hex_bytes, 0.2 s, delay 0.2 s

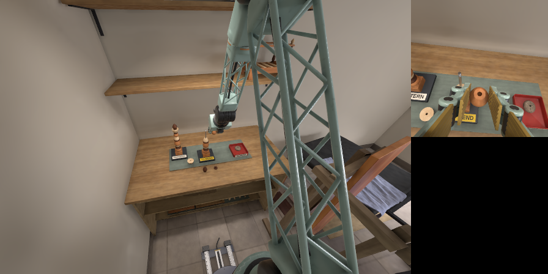R 63 603 816, -10 77 63, 99 -1 16, 37. Base. Camera 934, 0 63 78, 100 0 0

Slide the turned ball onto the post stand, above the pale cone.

8C872E89B8238117D9D51800800800
